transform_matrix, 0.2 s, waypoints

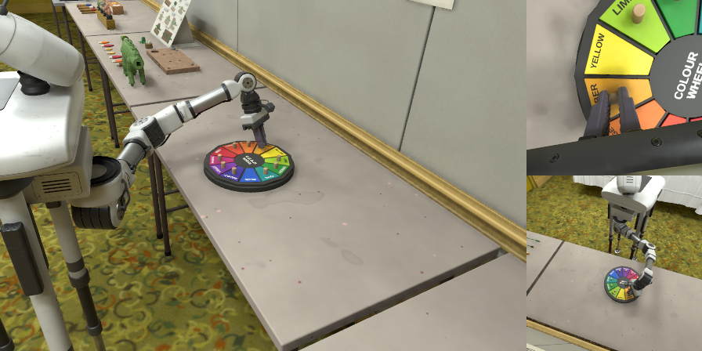R 765 343 46, 23 -23 -94, -72 -70 -1, 12. Base. Camera 361 -884 715, 27 81 -53, 95 -29 4
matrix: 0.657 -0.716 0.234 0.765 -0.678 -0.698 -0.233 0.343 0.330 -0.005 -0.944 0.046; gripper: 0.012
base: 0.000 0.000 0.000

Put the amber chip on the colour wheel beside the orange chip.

matrix: 0.657 -0.717 0.234 0.765 -0.678 -0.697 -0.234 0.343 0.331 -0.005 -0.944 0.044; gripper: 0.000
